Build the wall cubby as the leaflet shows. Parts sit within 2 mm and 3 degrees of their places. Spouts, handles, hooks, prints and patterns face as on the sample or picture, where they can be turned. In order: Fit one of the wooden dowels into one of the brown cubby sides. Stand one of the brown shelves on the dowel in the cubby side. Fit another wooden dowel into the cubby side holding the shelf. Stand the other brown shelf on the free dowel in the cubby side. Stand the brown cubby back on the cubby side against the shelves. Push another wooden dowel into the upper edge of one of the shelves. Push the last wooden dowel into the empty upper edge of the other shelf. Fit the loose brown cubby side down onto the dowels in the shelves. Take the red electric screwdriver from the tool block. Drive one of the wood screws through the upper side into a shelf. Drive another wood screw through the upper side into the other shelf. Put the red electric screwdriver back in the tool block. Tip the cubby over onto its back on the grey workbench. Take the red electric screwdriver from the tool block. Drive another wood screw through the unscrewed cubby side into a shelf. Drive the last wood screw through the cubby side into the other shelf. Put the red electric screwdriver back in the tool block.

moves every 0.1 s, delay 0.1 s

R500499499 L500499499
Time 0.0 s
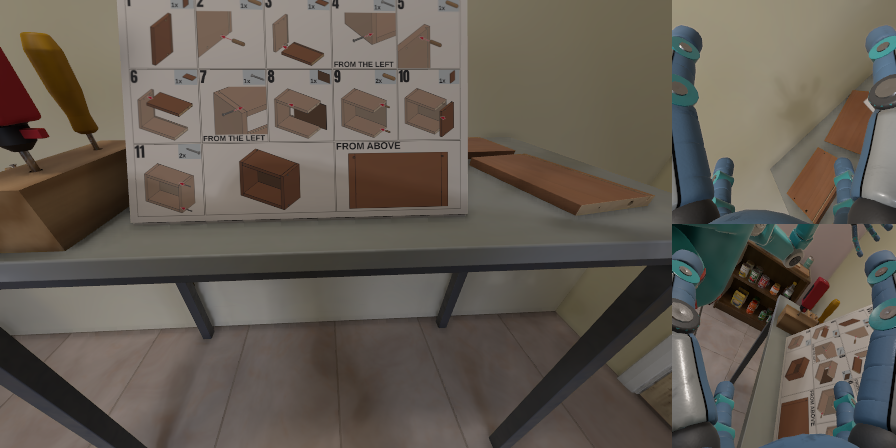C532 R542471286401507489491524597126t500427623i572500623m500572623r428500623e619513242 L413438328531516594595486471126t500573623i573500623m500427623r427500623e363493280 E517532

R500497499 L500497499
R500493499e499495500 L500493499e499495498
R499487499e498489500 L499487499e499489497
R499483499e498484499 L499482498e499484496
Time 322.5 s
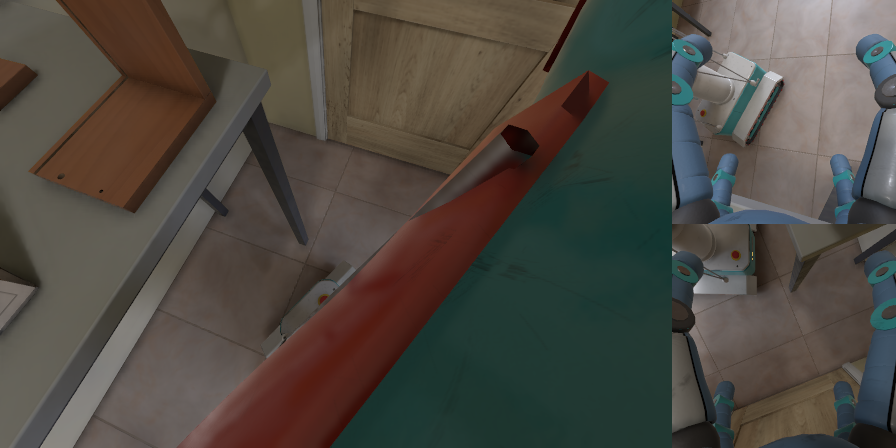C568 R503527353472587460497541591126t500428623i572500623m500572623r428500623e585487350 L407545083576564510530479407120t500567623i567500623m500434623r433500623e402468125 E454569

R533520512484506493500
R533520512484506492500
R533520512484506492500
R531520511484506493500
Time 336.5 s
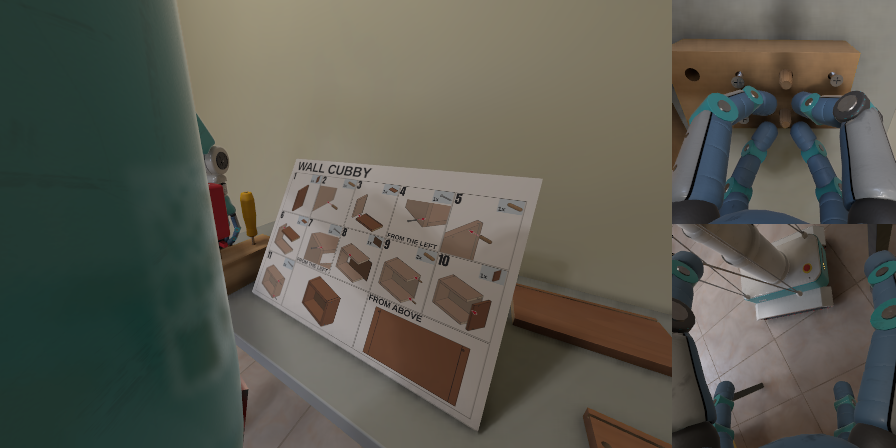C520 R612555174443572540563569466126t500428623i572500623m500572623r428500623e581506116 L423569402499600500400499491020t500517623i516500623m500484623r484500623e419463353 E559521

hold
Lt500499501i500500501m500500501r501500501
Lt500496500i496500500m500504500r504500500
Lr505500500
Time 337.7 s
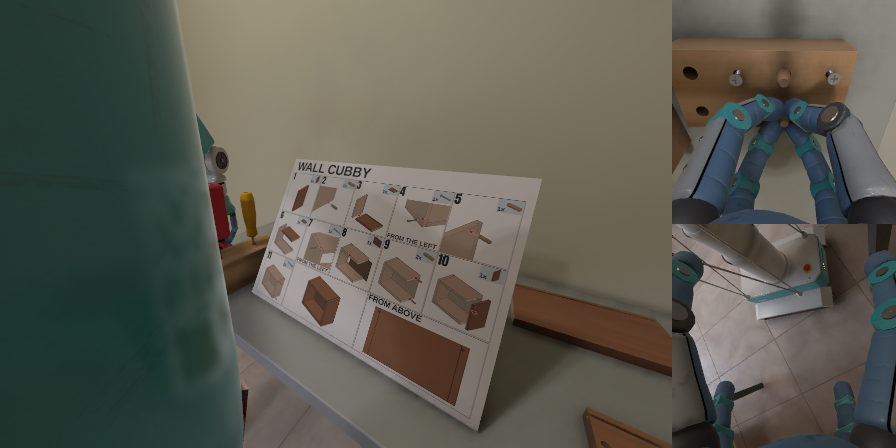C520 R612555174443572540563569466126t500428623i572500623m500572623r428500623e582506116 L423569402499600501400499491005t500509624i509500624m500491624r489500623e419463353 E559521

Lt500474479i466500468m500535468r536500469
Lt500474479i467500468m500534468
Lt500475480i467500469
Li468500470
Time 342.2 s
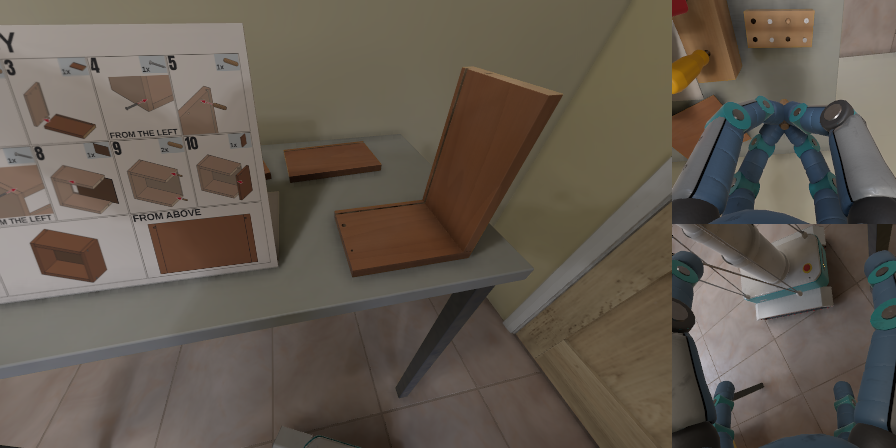C542 R617548275432572486568569523126t500428623i572500623m500572623r428500623e639498213 L329498295499600500431500428001t500507621i506500621m500493622r492500622e365425235 E513542

L544489508500518500500
L545496508500519500500
L545499507500519499500
L545500507500519499500
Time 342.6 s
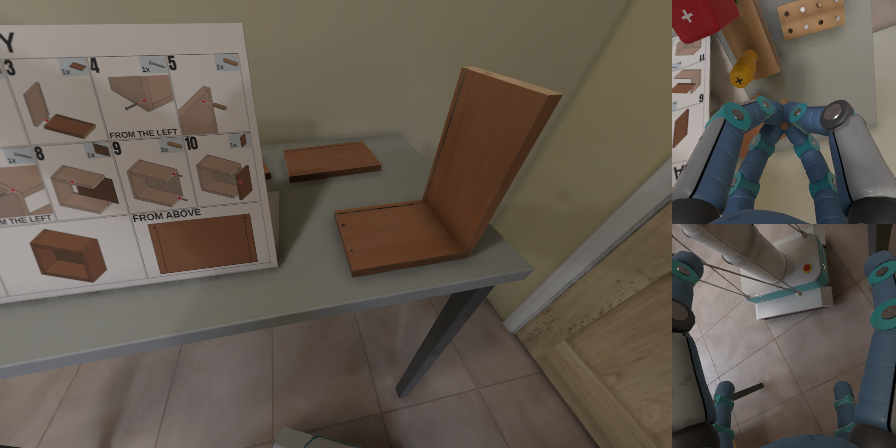C542 R617548275432572486568569523126t500428623i572500623m500572623r428500623e639498213 L346496298499600500416499447001t500507621i506500621m500493622r492500622e368422231 E513542

L545500508500519500500
L545499508500519500500e501498503
L545499507500519499500
L545500507500519499500
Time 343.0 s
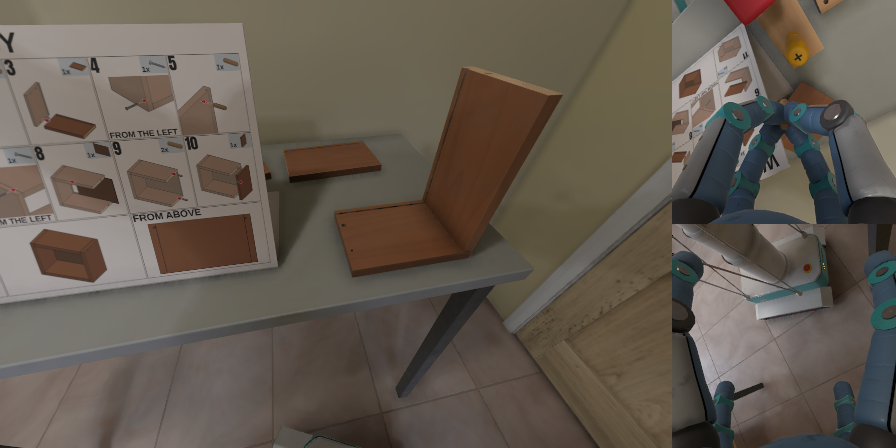C542 R617548275432572486568569523126t500428623i572500623m500572623r428500623e639498213 L366496301499600500404499473001t500507621i506500621m500493622r492500622e368422232 E513542

L546499507500519500500
L546499507500519500500i469501473r535501469
L545499507500519499500
L545499507500519499500
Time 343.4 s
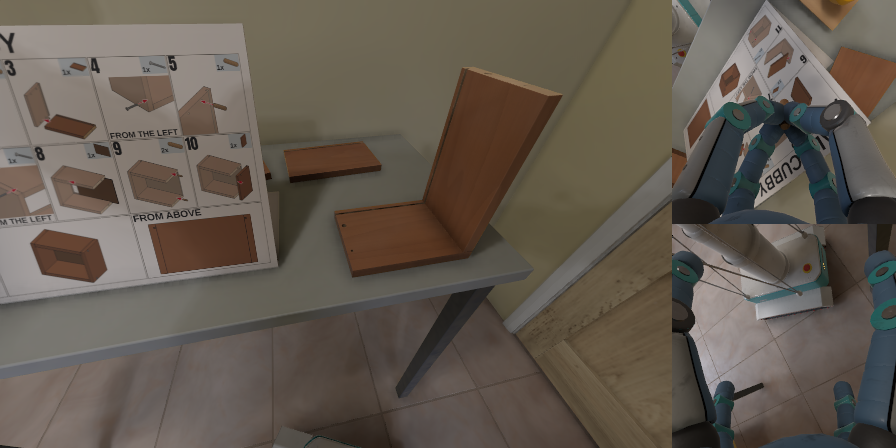C542 R617548275432572486568569523126t500428623i572500623m500572623r428500623e639499213 L386496304499600500400499502001t500507621i507500621m500493622r492500622e365426238 E513542

L545499507500519500500
L545500507500519500500
L545500507500518499500
L543499507500517499500
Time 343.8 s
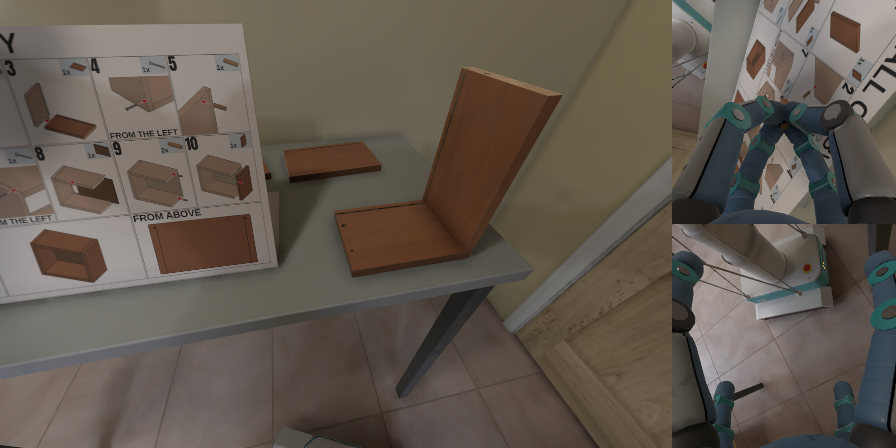C542 R617548275432572486568569523126t500428623i572500623m500572623r428500623e639499213 L405496307499600500405499530001t500507622i507500621m500493622r492500622e359438254 E513542

L527499504500511500500
L509499501
hold
R500498498
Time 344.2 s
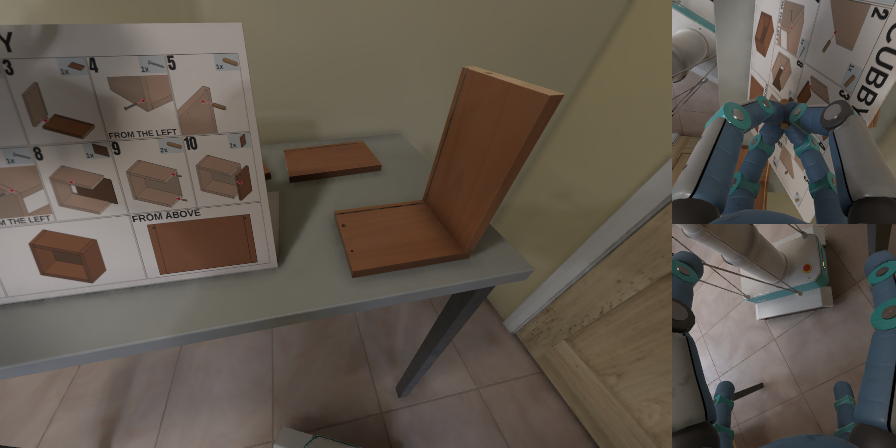C542 R617548275432572486568569523126t500428623i572500623m500572623r428500623e639498213 L414496309499600500409499542001t500507622i507500621m500493622r492500622e358448263 E513542

hold
hold
hold
L500500499
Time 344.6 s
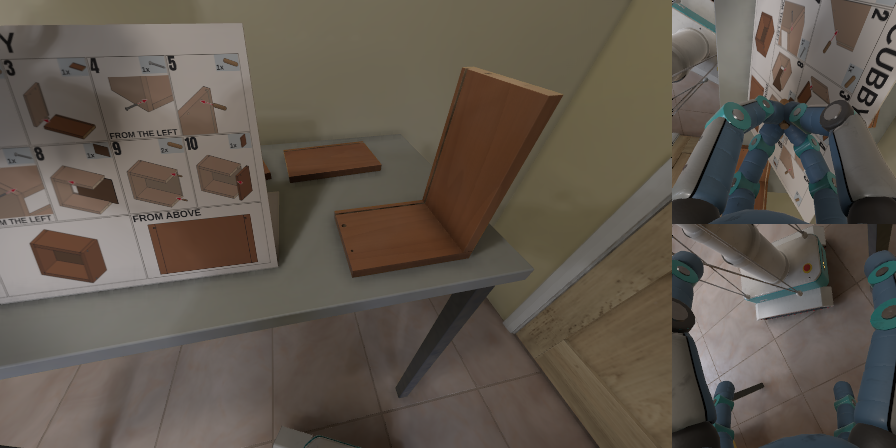C542 R617548275432572486568569523126t500428623i572500623m500572623r428500623e639498213 L414496309499600500409499542001t500507622i507500621m500493622r492500622e358448263 E513542

hold
Li469501473r534501468
hold
hold
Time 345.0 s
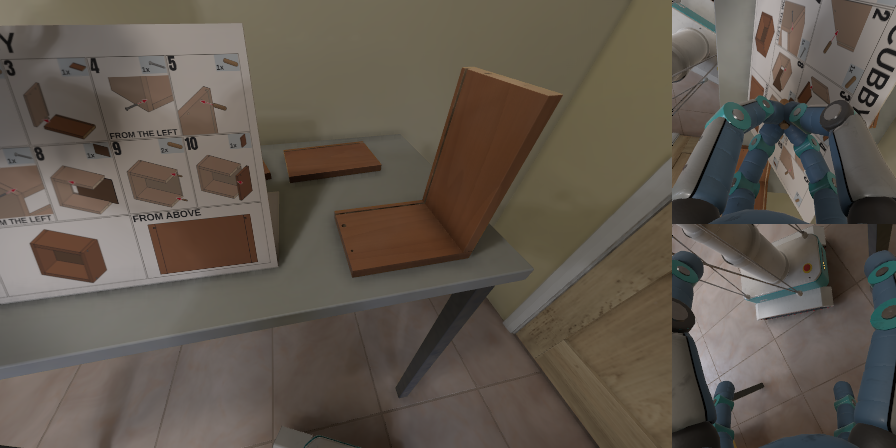C542 R617548275432572486568569523126t500428623i572500623m500572623r428500623e639498213 L414496309499600500409499542001t500507622i507500621m500493622r492500622e358448263 E513542

L519499502500508500500
L539499505499516500500
L547499509500519500500e525535559
L546499508500519500500e529514548
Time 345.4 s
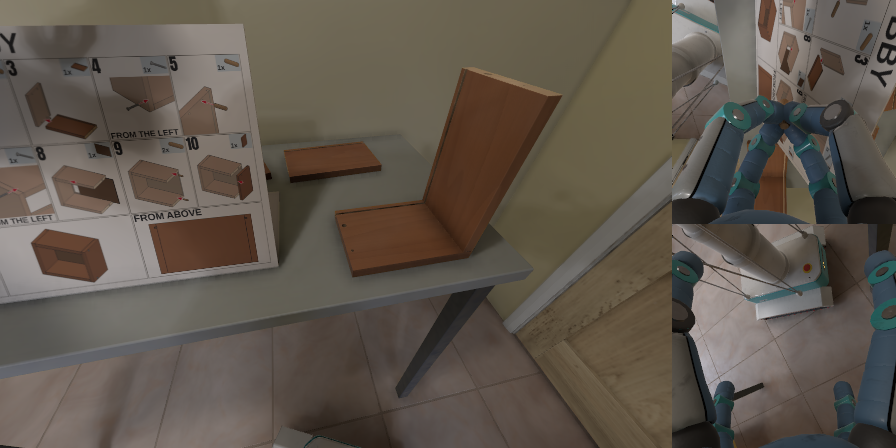C542 R617548275432572486568569523126t500428623i572500623m500572623r428500623e639498212 L430497311500600500421500561001t500507622i507500621m500493622r492500622e364461280 E513542

L545498505500519500500e532503542
L545498505500519500500e534498538
L545499507500519500500e535495534
L545499507500519500500e538494531
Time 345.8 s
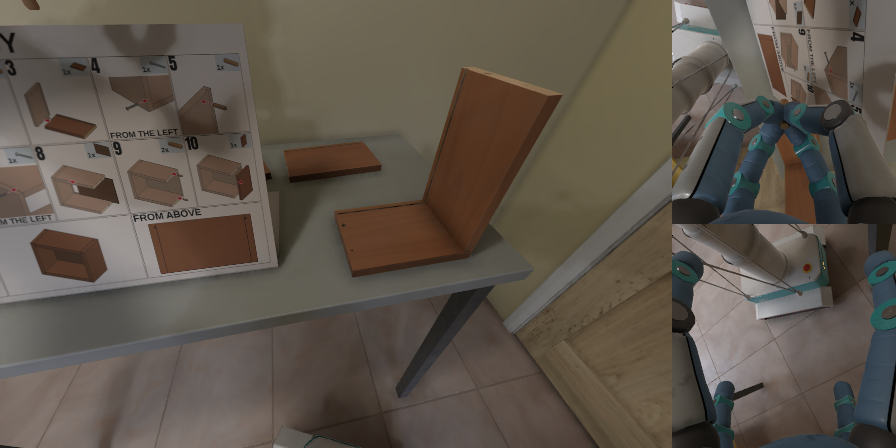C542 R617548275432572486568569523126t500428623i572500623m500572623r428500623e639498213 L447496314499600500439500579001t500507622i507500621m500493622r492500622e379460298 E513542

L545499506500519499500e539492527
L545499506500519499500t500476482i469501473m500534467r535501468e539493524
L545499507501519499500i469501473r535501468e541497522
L545499507501519500500i469501473r535501468e543500520
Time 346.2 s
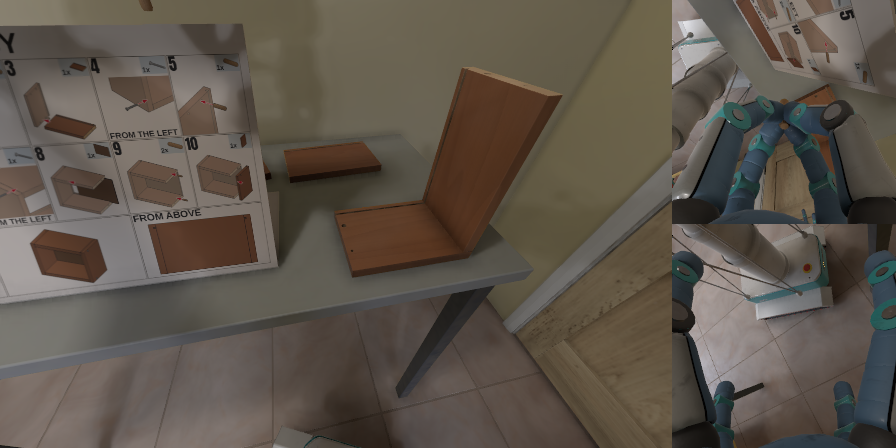C542 R617548275432572486568569523126t500428623i572500623m500572623r428500623e639498213 L467497317500600500464500593001t500507622i507500621m500493622r492500622e397458309 E513542

L545499506500519500500i469501473r535501468e544494516
L545499506500519500500i469501473r535501468e542491512
L545499506500518499500i469501473r535501468
L544502506500518499500i469501473r535501468
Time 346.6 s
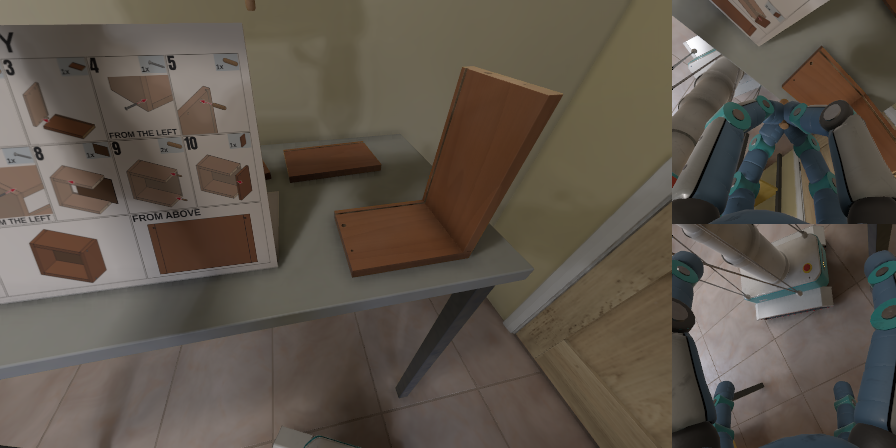C542 R617548275432572486568569523126t500428623i572500623m500572623r428500623e639498213 L487497320499600499492501600001t500507622i507500621m500493622r492500622e416455315 E513542

L541513506501517500500i469501473r535501468
L537527505501516500500i469501473r535501468
L524540503500510500500i469502473r535501467
L510549502500505500500i469502473r535501467
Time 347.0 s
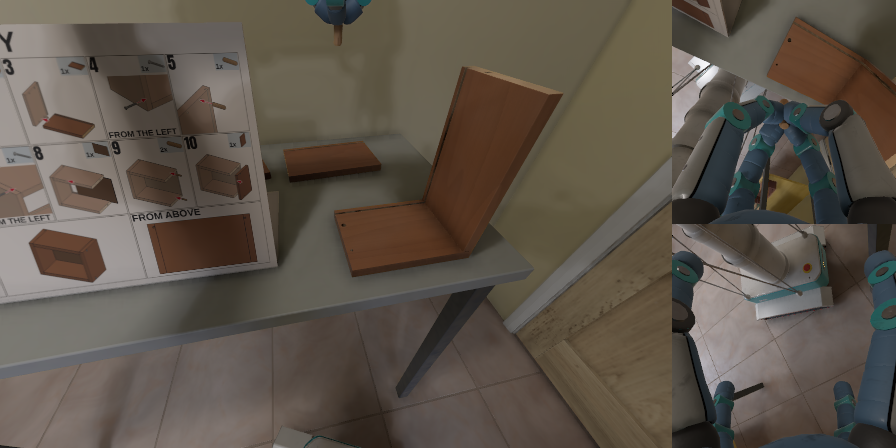C542 R617548275432572486568569523126t500428623i572500623m500572623r428500623e639498213 L502508323499600500514501599001t500507622i507500621m500493622r492500622e431462317 E513542

L502553500i469502473r535501467
L500553499501500499500i469502473r535501467
L500553499i469502473r535501467
L499553499i469502473r535501467
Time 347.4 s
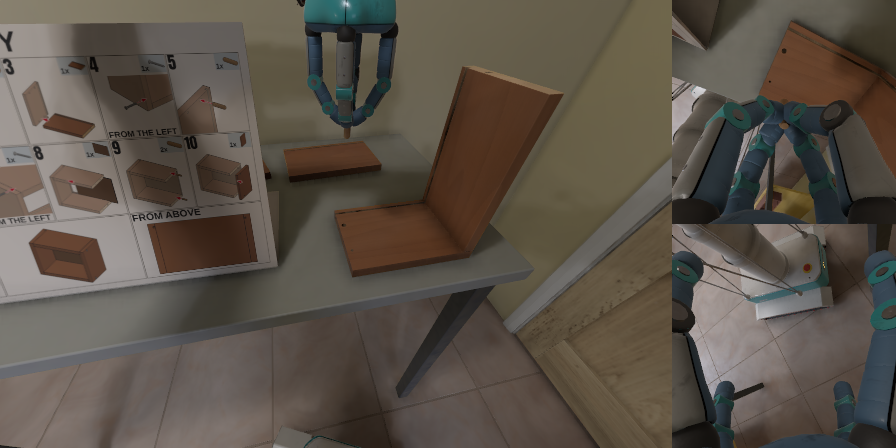C542 R617548275432572486568569523126t500428623i572500623m500572623r428500623e639498213 L503534323500600500516500599001t500507622i507500621m500493622r492500622e431476317 E513542

L499552499i469502473r535501467
L499550500i469502473r535501467
L500541499i469502473r535502467
L499529499i469502473r535502467
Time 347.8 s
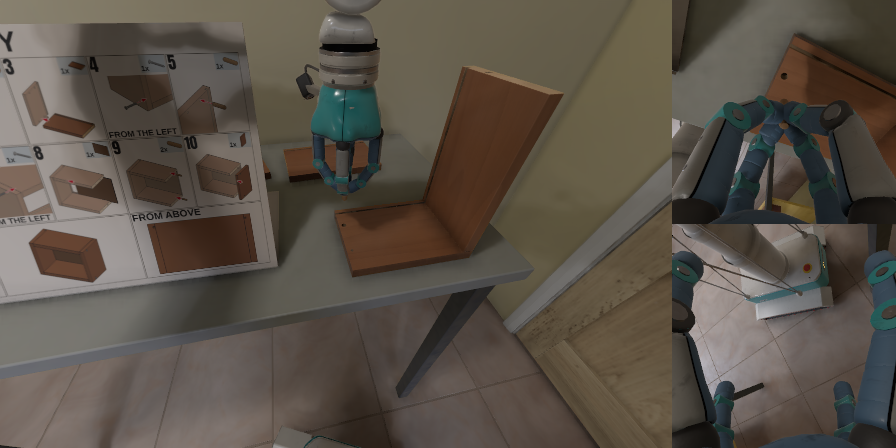C542 R617548275432572486568569523126t500428623i572500623m500572623r428500623e639498213 L503553323500600500516500599001t500507622i507500621m500493622r492500622e432488315 E513542

L500514500i469502473r535502467
Li469502473r535502467
Li469502473r535502467
L499498499i469502473r535502467
L499499499i469502473r535502467
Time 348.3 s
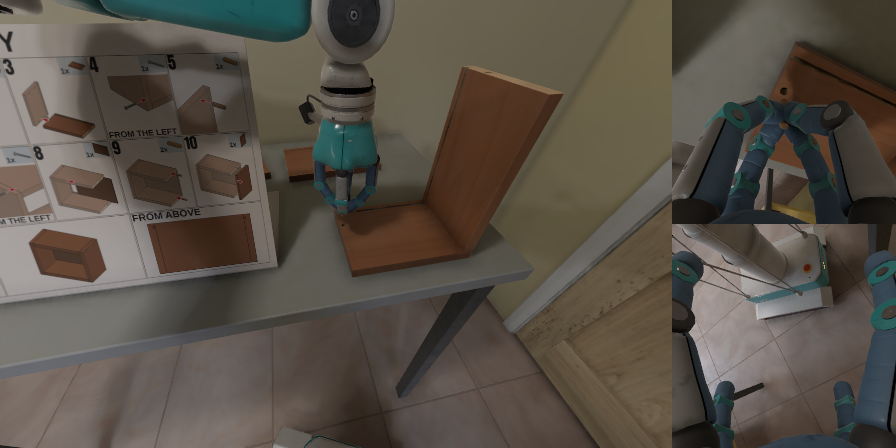C542 R617548275432572486568569523126t500428623i572500623m500572623r428500623e639498213 L503557323500600500516500599001t500507622i507500621m500493622r492500622e432490314 E513542

L500503499i469502473r535502467
L500508499i469502473r535502467
L500509499i469502473m501534467r535502467
L500508499i469502473m501534467r535502467
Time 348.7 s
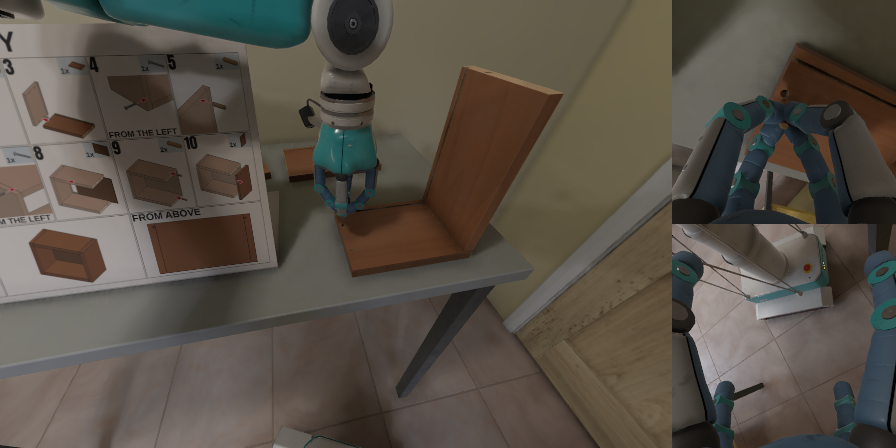C542 R617548275432572486568569523126t500428623i572500623m500572623r428500623e639498213 L503560323500600500515500599001t500507622i507500621m500493622r492500622e432491314 E513542

L500508499i469502473m501534467r535502467
L500507500i469502473m501534467r535502467
L500504500i469502473m501534467r535502467
Li469502473m501534467r534502467
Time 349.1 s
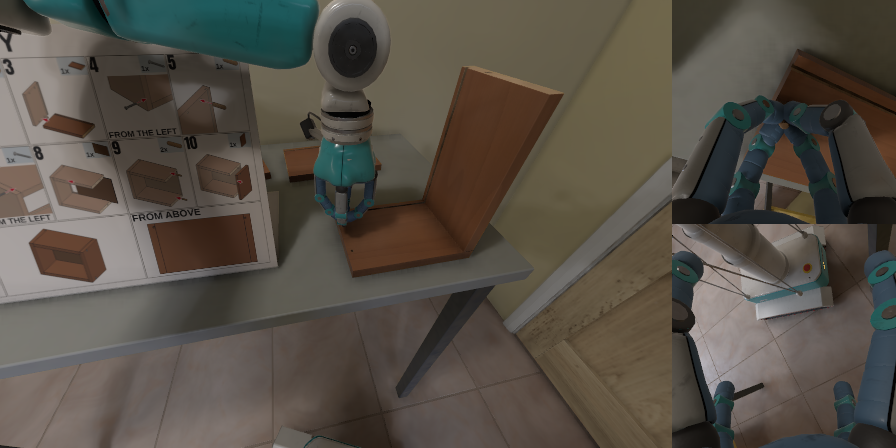C542 R617548275432572486568569523126t500428623i572500623m500572623r428500623e639498213 L503563323500600500515500599001t500507622i507500622m500493622r492500622e433493313 E513542

Li469502474m501534468r534502468
Li469502474m501534468r534502468
Li469502473m501534467r534502468
L499503499i469502473m501534468r534502468
L499506499i469502473m501534468r534502468
L499508499i469502473m501534468r534502468
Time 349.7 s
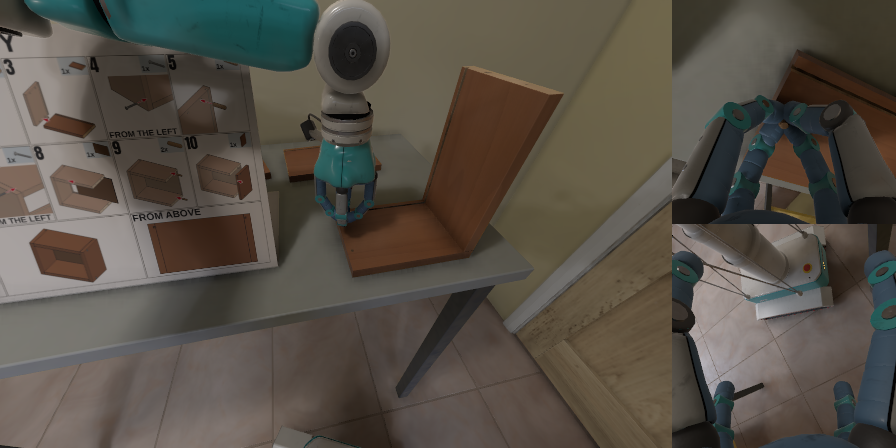C542 R617548275432572486568569523126t500428623i572500623m500572623r428500623e639498213 L503563323500600500515500599001t500507622i507500622m500493622r493500622e433494313 E513542

L499509499i469502473m501534467r534502468
L499511499i469502473m501534467r534502468
L499511499i469502473m501534468r534502469
L499511499t500476481i467500469m500533470r533500470
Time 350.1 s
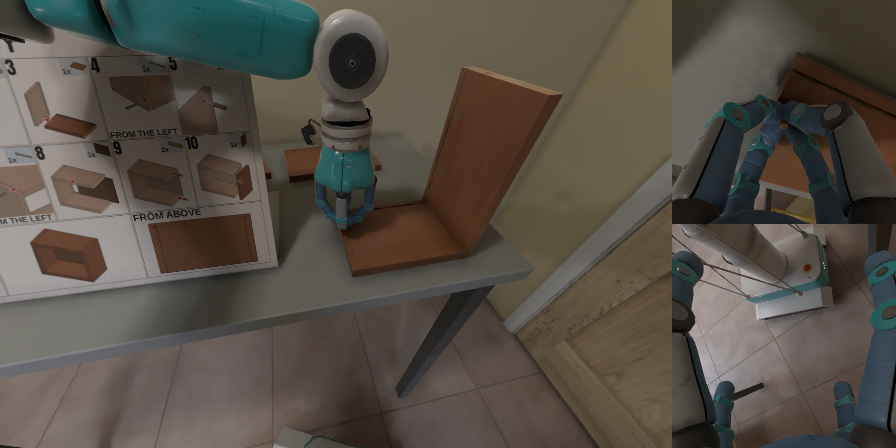C542 R617548275432572486568569523126t500428623i572500623m500572623r428500623e639498213 L503565323500600501516499599001t500507622i507500622m500493621r493500621e433494313 E513542

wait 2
L499514499
L499517499
L499517499
hold
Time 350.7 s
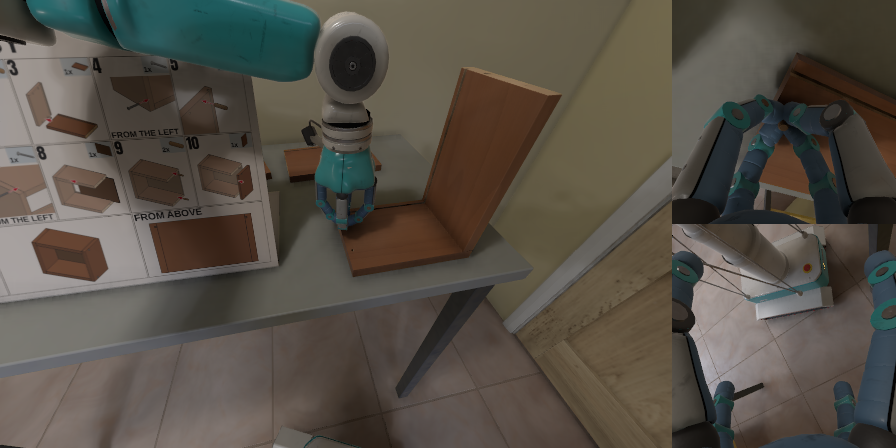C542 R617548275432572486568569523126t500428623i572500623m500572623r428500623e639498214 L503565324501600501516499599001t500507621i507500621m500493621r493500621e434495313 E513542

R501500502499500500500
hold
L499516499t500481487i473500480m500527479r527500480
L499509499t500493496i490500494m500511494r510500494
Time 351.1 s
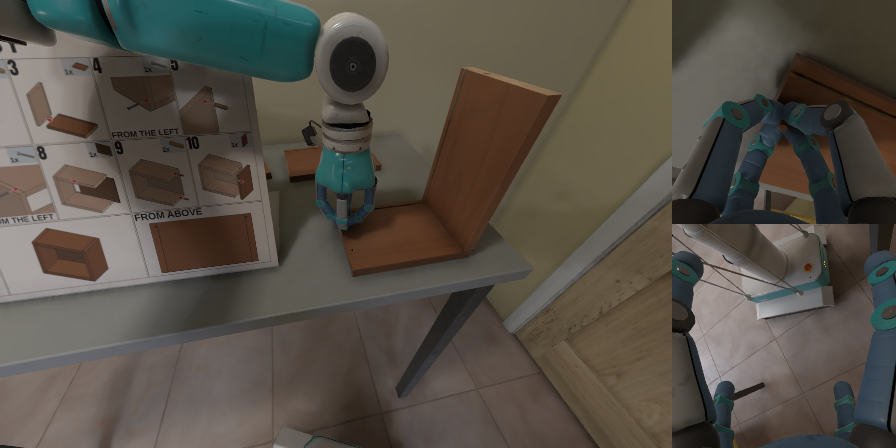C542 R617548275432572485568569522126t500428623i572500623m500572623r428500623e639499214 L503565323501600501516499599001t500507621i507500621m500493621r493500621e434495313 E513542

L499503500500500500500t500501500i501500500m500499500r499500500
R500499501 L500502500t500502500i501500500m500498500r498500500
Lt500503500i502500500m500498500r498500500
Lt500504500i503500500m500497500r497500500
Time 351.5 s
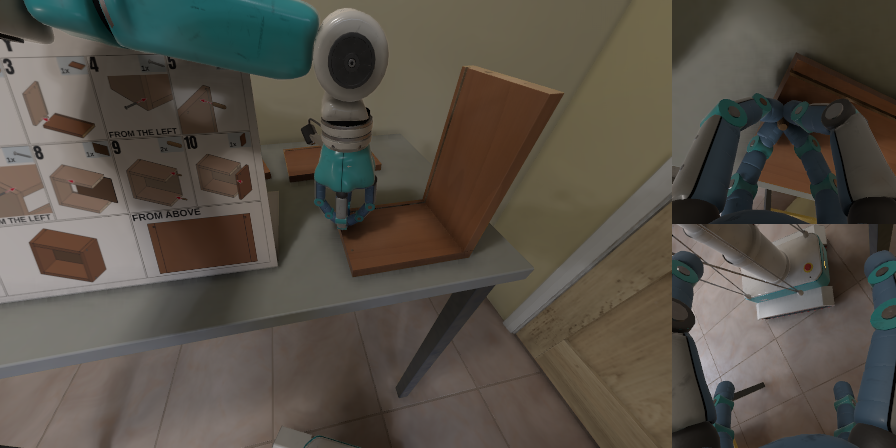C542 R617547275432572485568569522126t500428623i572500623m500572623r428500623e639498213 L503565323501600501516499599007t500509622i510500622m500489622r491500621e433494313 E513542

Lt500508501i507500501m500493501r492500501
Li508500501m500491501r492500501
Lt500505501i506500501m500490501
Lt500504501m500491502r497500501
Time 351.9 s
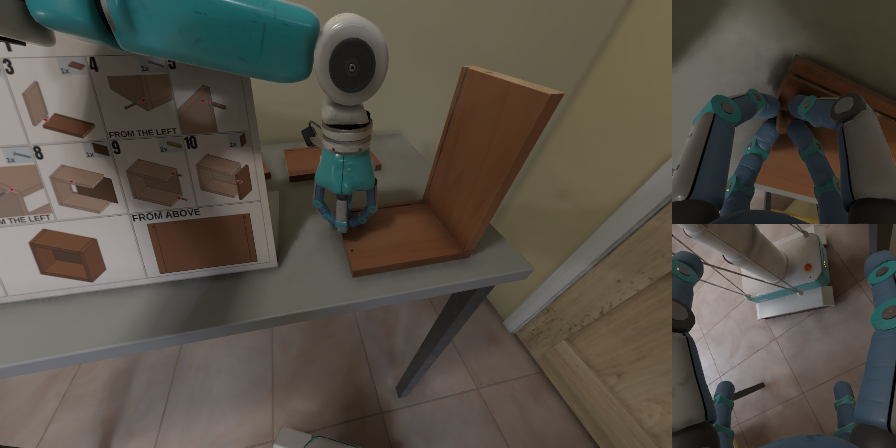C542 R617548275432572485568569522126t500428623i572500623m500572623r428500623e639498213 L503565323500600501516499599019t500516622i517500623m500484622r484500622e433495313 E513542

L499496499t500503501m500493502r498500501
L499485499t500503501m500494502
L500471500t500501500m500499500
L499461501501501499500m500503500
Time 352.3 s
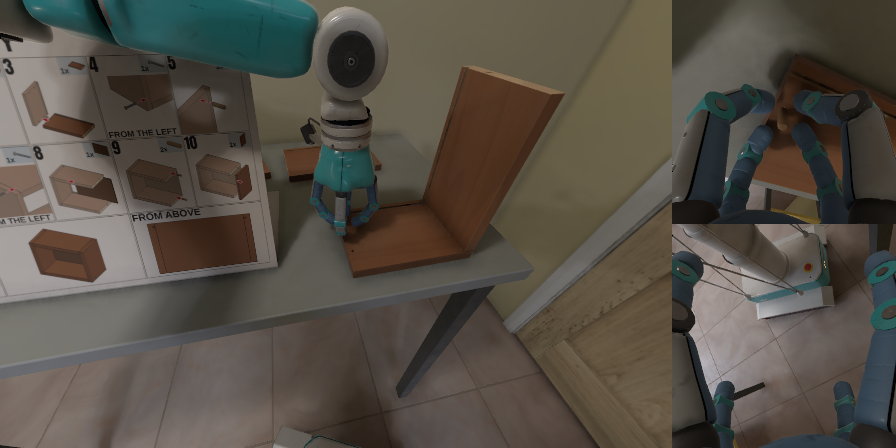C542 R617548275432572485568569522126t500428623i572500623m500572623r428500623e639498213 L503561323500600501515499599028t500519623i518500623m500477624r482500623e432491313 E513542

L498455503502501497500t500499500m500504500
L496451506502501496500
L495448509503501495500
L495447509504502494500
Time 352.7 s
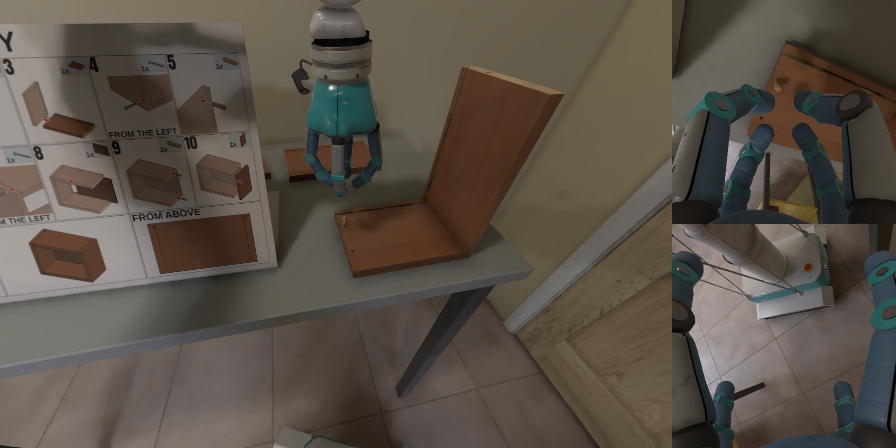C542 R617548275432572485568569522126t500428623i572500623m500572623r428500623e639498213 L502539326506600505517494598024t500518623i518500623m500481624r482500623e426481316 E513542

L495447508504502494500
L494447508504502493500
L493447508504502492500
L492447507505503492500
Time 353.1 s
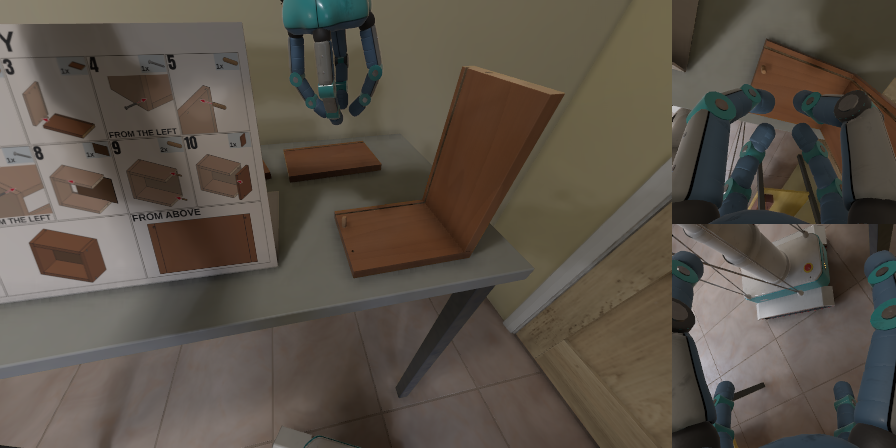C542 R617548275432572485568569522126t500428623i572500623m500572623r428500623e639498213 L499516330517598511519486597024t500518623i518500623m500481624r482500623e419471316 E513542

L490448505506503491500e477477496
L488450502507503488500e472481493
L485455499508504486500e467486490
L484471495508505486500
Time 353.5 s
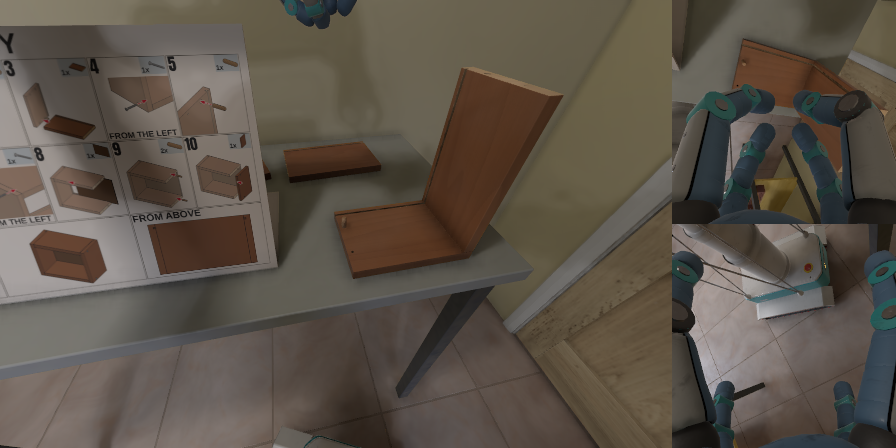C542 R617548275432572485568569522126t500428623i572500623m500572623r428500623e639498213 L496497332532593518520475595024t500518623i518500623m500481624r482500623e406462313 E513542

L484486491508505487500
L487498490507503489500
L491502492505502492500
L496502495
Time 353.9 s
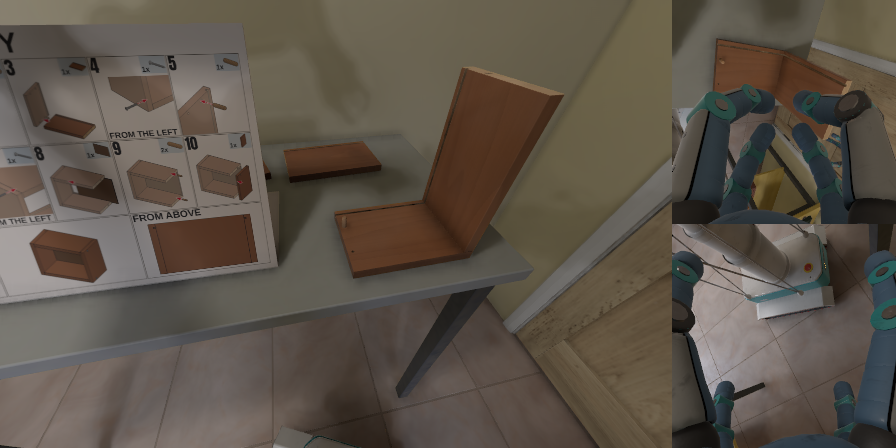C542 R617548275432572485568569522126t500428623i572500623m500572623r428500623e639498213 L490493328550583526520460590024t500518623i518500623m500481624r482500623e393465308 E513542

hold
hold
hold
hold
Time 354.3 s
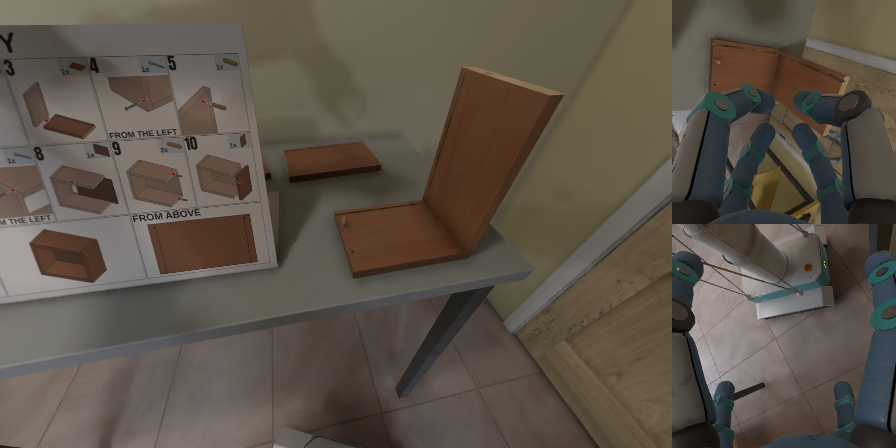C542 R617548275432572485568569522126t500428623i572500623m500572623r428500623e639498213 L489493328550582526520460589024t500518623i518500623m500481624r482500623e393466308 E513542

hold
hold
L500498498
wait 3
B500500498
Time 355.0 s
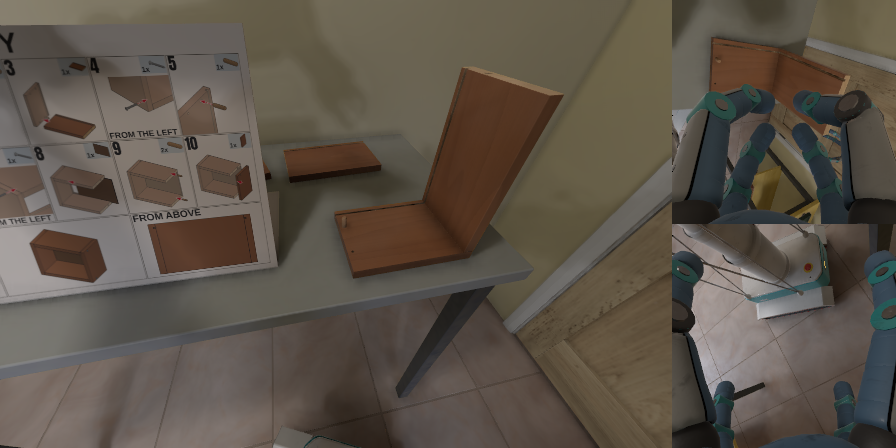C542 R617548275432572485568569522126t500428623i572500623m500572623r428500623e639498213 L489493328550582526520460589024t500518623i518500623m500481624r482500623e393465308 E513542

B503500489
B508500474
B512499457
R501500499 L502500501 B515498443
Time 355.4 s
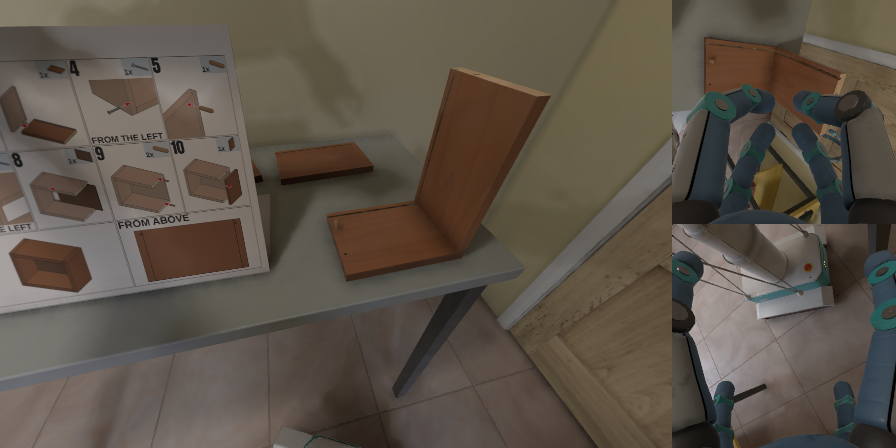C542 R617548275432572485569569522126t500428623i572500623m500572623r428500623e639498213 L489493328550582526520460589024t500518623i518500623m500481624r482500623e393466308 E513542

B518496436
B520495434
L501499500 B521492438
B521491447
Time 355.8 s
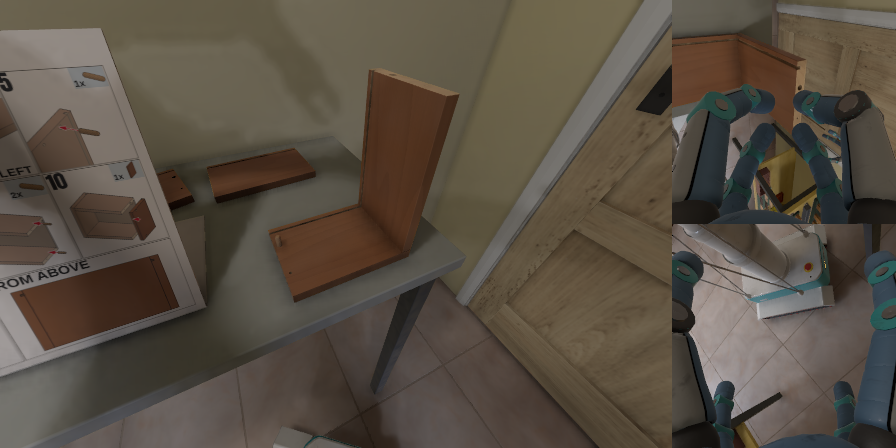C542 R617548275432572485569569522126t500428623i572500623m500572623r428500623e639498216 L490493328550582526520460589024t500518623i518500623m500481624r482500623e390466304 E513542

B518489461
R500498500 B514487474
L498498499 B511485487
R499499501 L498498499 B507484500
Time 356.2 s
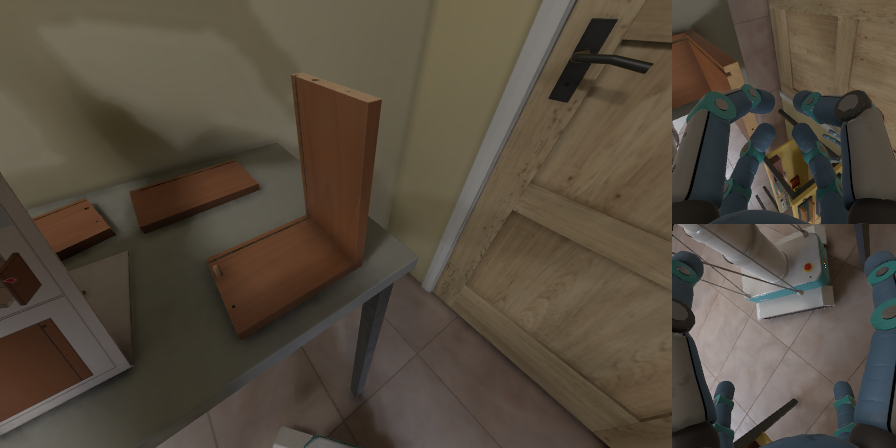C542 R617548275432572485568569522126t500428623i572500623m500572623r428500623e639498213 L490493328550583526520460589024t500518623i518500623m500481624r482500623e393465307 E513542

hold
hold
hold
hold
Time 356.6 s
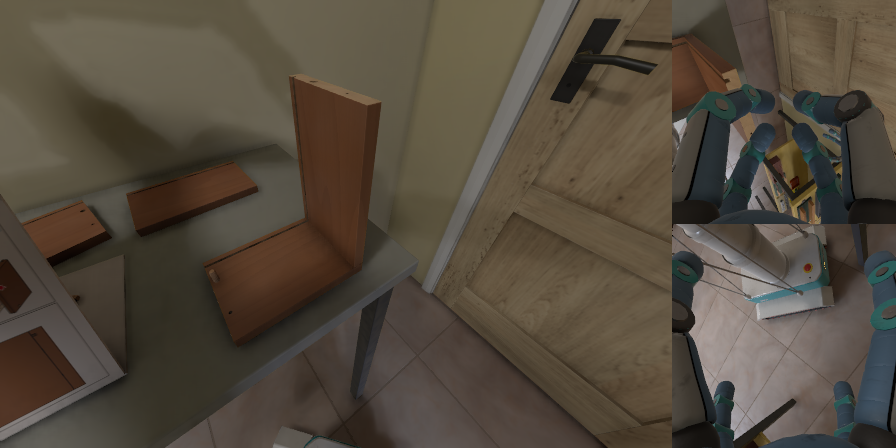C542 R617548275432572485568569522126t500428623i572500623m500572623r428500623e639499213 L490493328550582526520460589024t500518623i518500623m500481624r482500623e393465308 E513542

hold
hold
hold
hold
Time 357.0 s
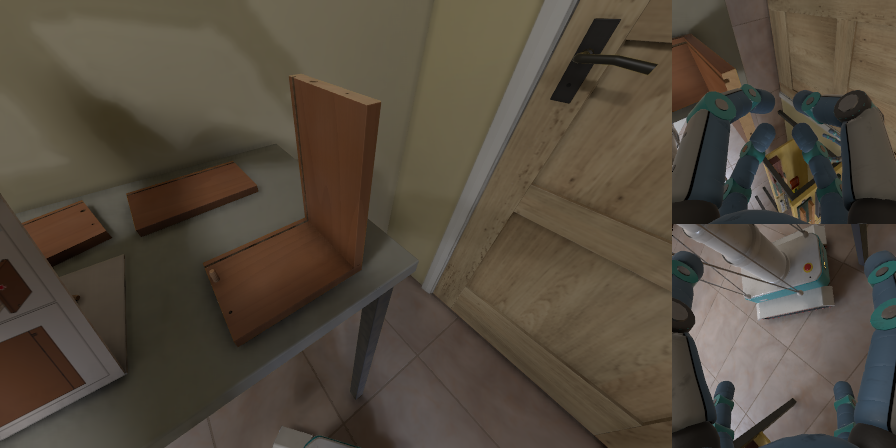C542 R617548275432572485568569522126t500428623i572500623m500572623r428500623e639499213 L490493328550582526520460589024t500518623i518500623m500481624r482500623e393465308 E513542

R500498499
hold
R500499499 B500500500 E508496
E532484
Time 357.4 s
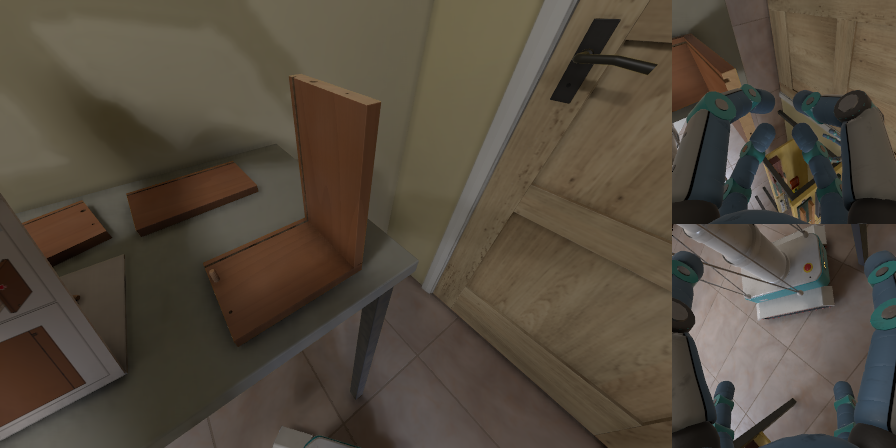C542 R617548274432572486569569522126t500428623i572500623m500572623r428500623e639498212 L490493328550582526520460589024t500518623i518500623m500481624r482500623e393466308 E513542

E565469
E594456
E607451
E599454
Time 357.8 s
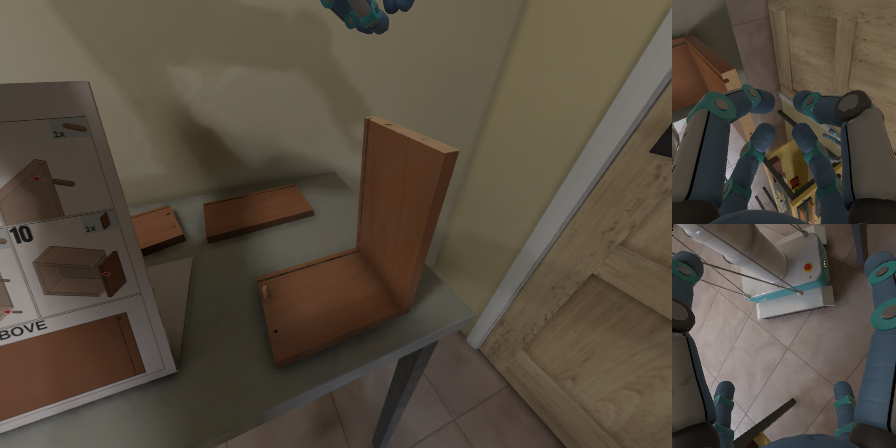C533 R625551232431572509572569498126t500428623i572500623m500572623r428500623e625502166 L522496324556582508548460578024t500518623i518500623m500481624r482500623e424469338 E532533

E571467
hold
hold
hold
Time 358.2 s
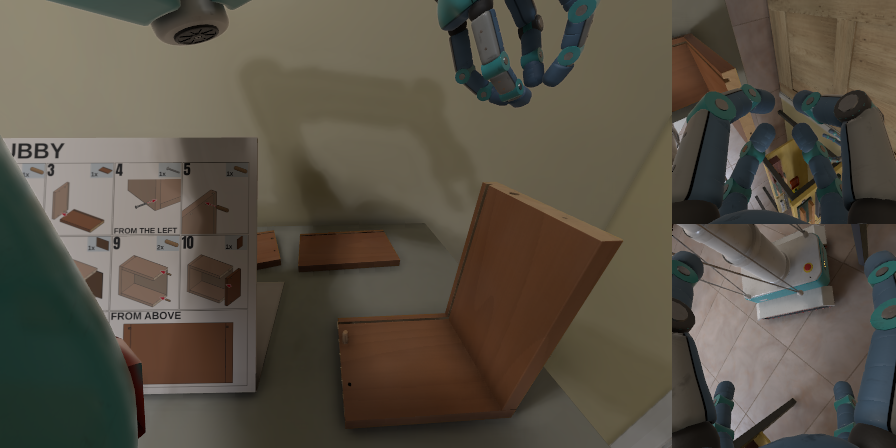C527 R621553202435572525569569481126t500428623i572500623m500572623r428500623e606504138 L544498316556582494566460564024t500518623i518500623m500481624r482500623e452471352 E546527

hold
hold
hold
L499500501500499500500t500501500i501500500r499500500
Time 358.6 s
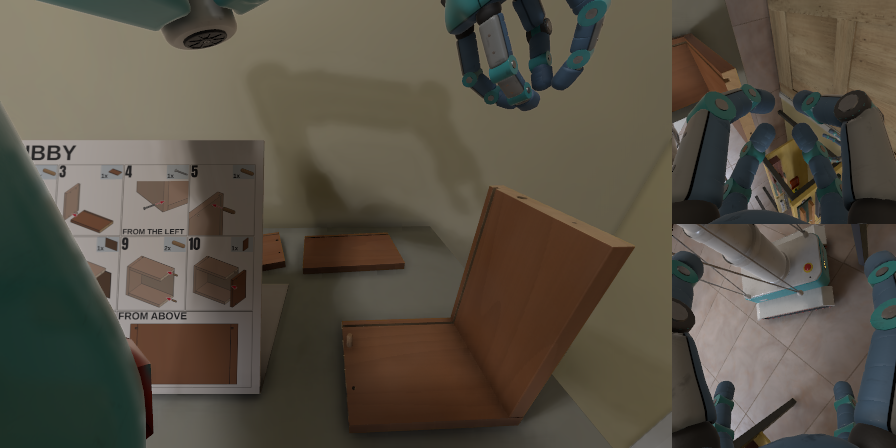C526 R621553201435572525569569481126t500428623i572500623m500572623r428500623e605504137 L545498315556582494566460563024t500518623i518500623m500481624r482500623e453471352 E547527

L494507507499496502500t500509500i509500500m500491499r491500500
L489515514498492505500t500518500i518500500m500483499r482500500
L484523521497488508500t500524500i525500500m500476500r475500500
L481528526497486509500t500527500i528500500m500472500r472500500
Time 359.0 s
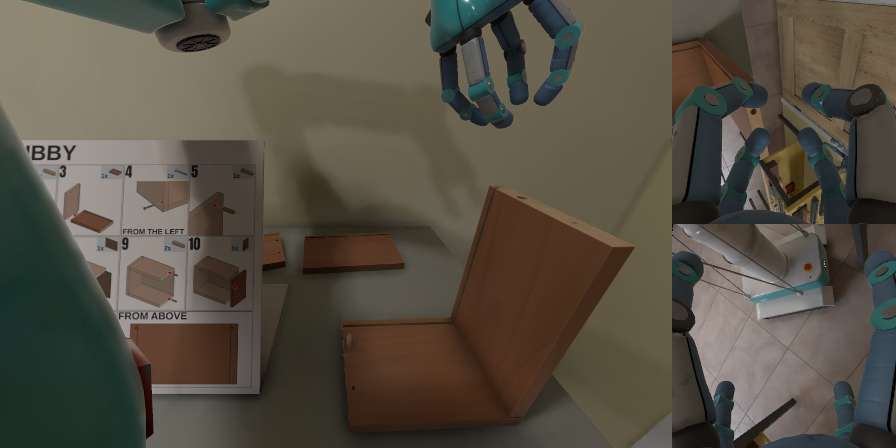C526 R621553201435572525569569480126t500428623i572500623m500572623r428500623e605504137 L541505321551586497561466572053t500534624i532500623m500468623r468500623e449472353 E547527

L480530528496485509500t500527500i529500500m500471500r471500500
L480530529496484509500t500524500i526500500m500473500r474500500
L480530528496484510500t500516499
L481530528497485510500
